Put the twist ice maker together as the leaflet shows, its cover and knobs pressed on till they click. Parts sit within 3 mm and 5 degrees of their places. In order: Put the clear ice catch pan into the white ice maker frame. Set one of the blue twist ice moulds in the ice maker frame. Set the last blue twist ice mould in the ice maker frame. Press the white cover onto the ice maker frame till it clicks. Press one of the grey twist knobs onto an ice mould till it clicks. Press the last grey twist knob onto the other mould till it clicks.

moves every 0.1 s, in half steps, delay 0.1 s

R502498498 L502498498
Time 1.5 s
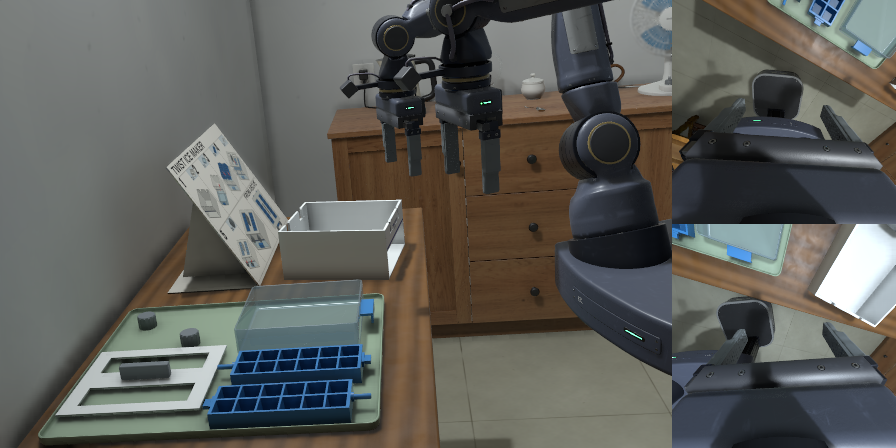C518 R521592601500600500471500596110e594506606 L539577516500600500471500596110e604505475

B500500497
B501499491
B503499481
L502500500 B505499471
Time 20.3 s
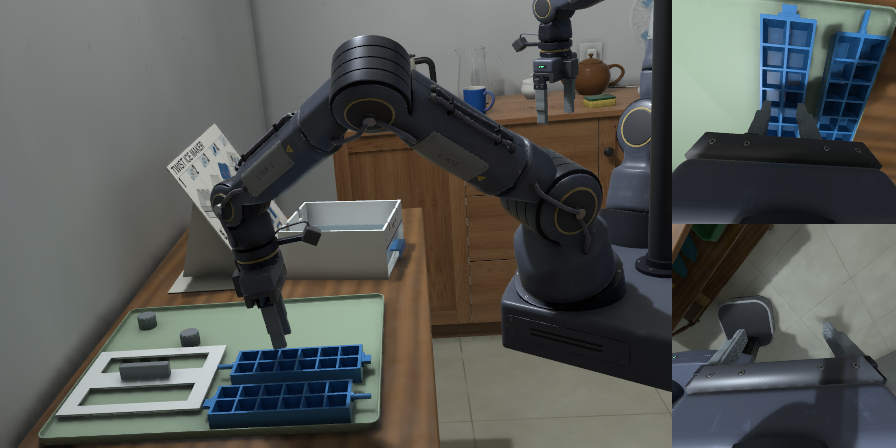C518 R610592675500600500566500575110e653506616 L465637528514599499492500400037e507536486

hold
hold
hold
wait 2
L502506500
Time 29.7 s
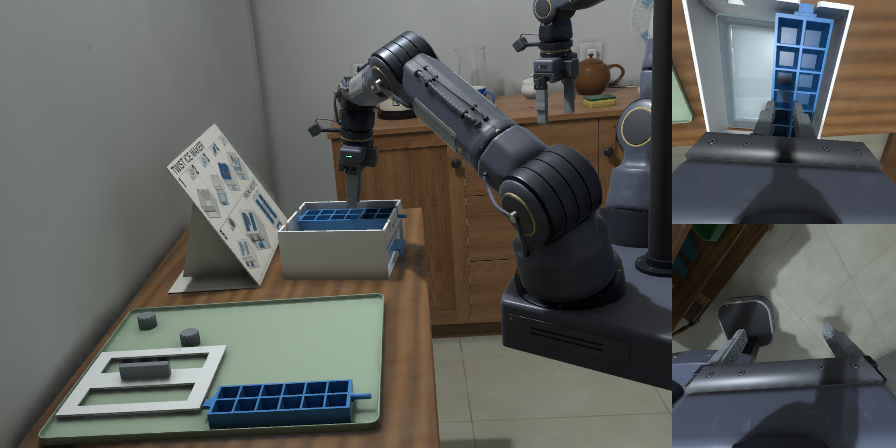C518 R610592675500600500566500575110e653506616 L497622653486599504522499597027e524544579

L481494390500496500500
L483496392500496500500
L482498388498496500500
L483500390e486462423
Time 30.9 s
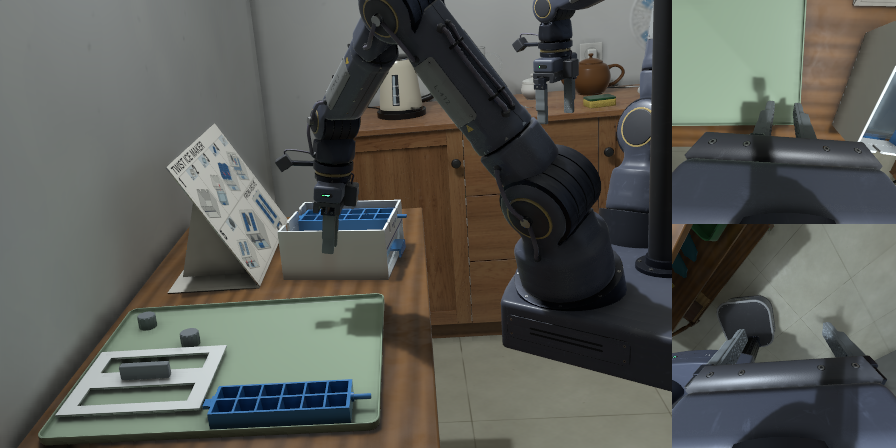C518 R610592675500600500566500575110e653506616 L484622583486599503516500599027e521515529

L483506394500498500500
L483508394498496500500
L483508392
L481508390500498500500
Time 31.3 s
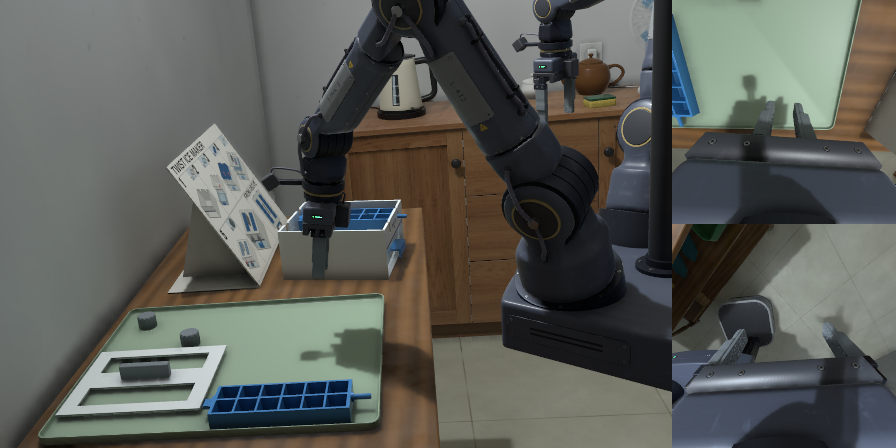C518 R610592675500600500566500575110e653506616 L480624560486599502513500599027e524512516

L483508392500498500500
L483510392500496500500
L483512394
L482514396500498500500
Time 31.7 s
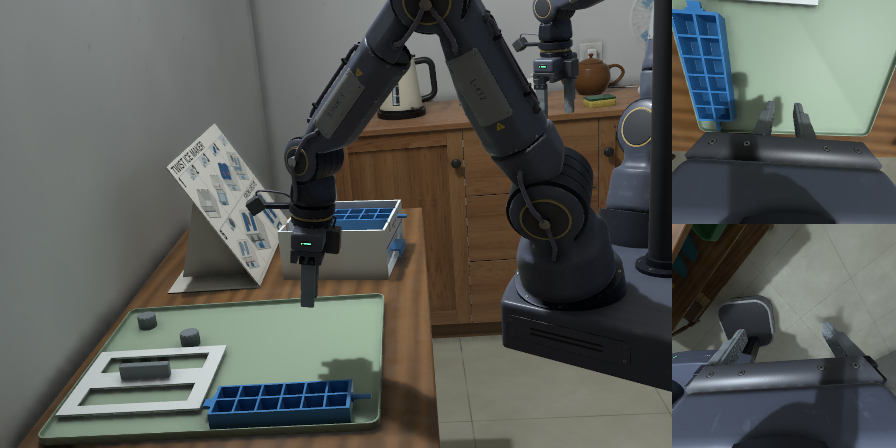C518 R610592675500600500566500575110e653506616 L476626536486599502511499599027e529511506

L485516394498496500500
L487518395
L486524398500498500500
L487528405500496500500
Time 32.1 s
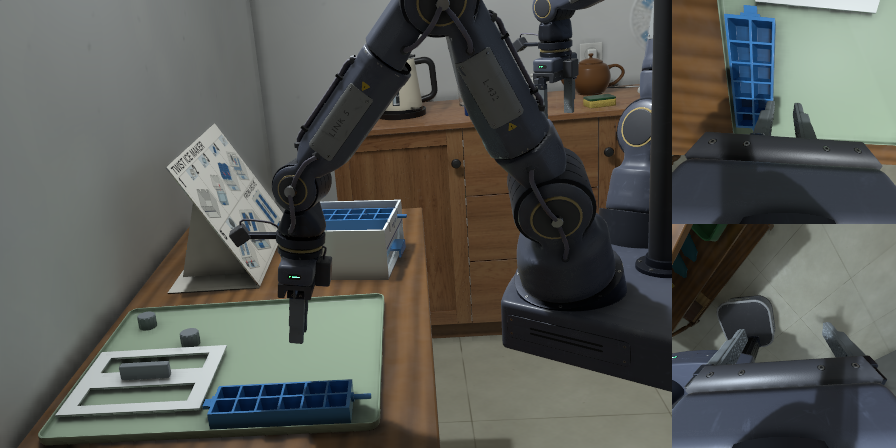C518 R610592675500600500566500575110e653506616 L472630513486599502509500600027e529512501

L489530429
L494528463
L498516486
hold
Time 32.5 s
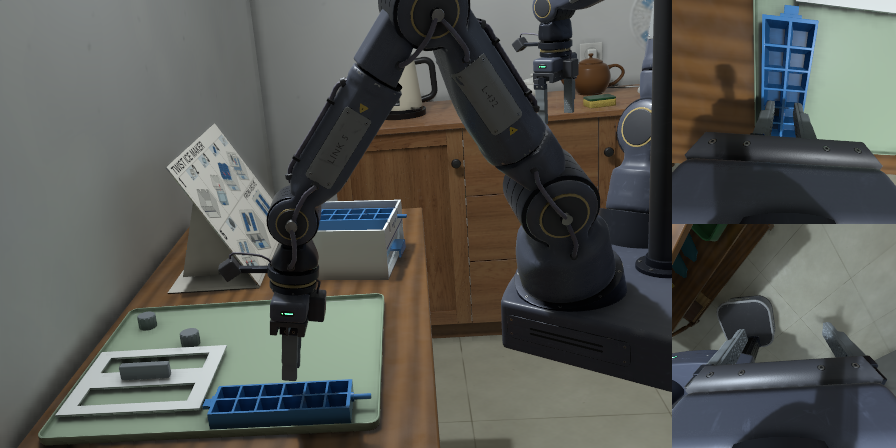C518 R610592675500600500566500575110e653506616 L470637501486599502508500600027e525515498

hold
L502500500
hold
L500514500
L500526502500498502500
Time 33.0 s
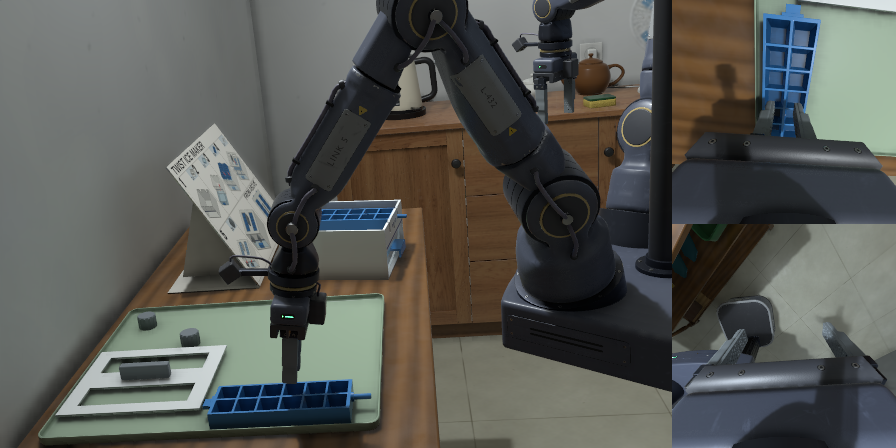C518 R610592675500600500566500575110e653506616 L470637501486599501508500600027e524516497

L500534502
L500536502
L498534500
L500526500
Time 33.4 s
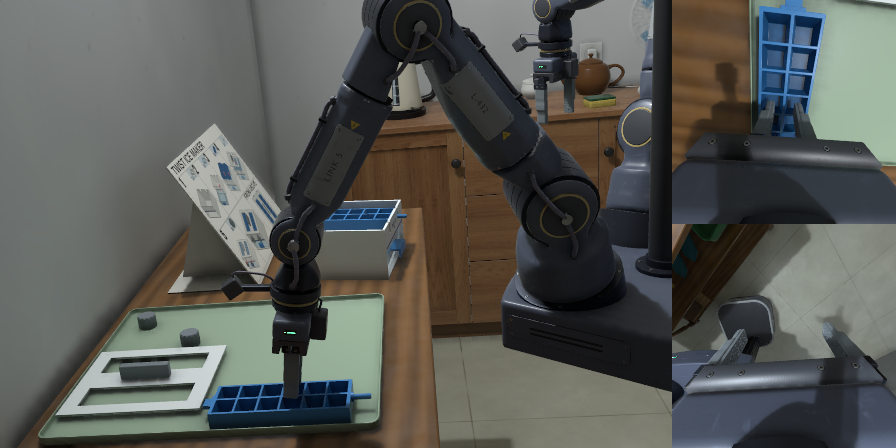C518 R610592675500600500566500575110e653506616 L470644501486599501507500600027e519519498

L502514500
hold
hold
hold
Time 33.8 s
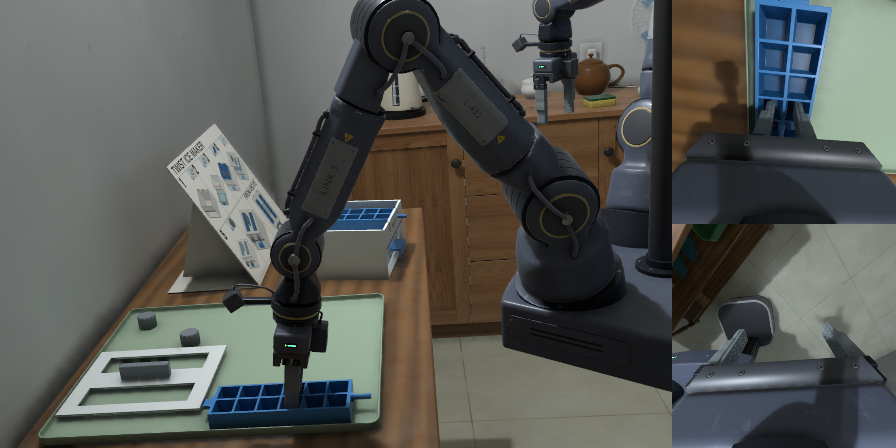C518 R610592675500600500566500575110e653506616 L469648501485599501507500600027e516521498

hold
hold
L502500500
hold
hold
hold
L502498500500500500473
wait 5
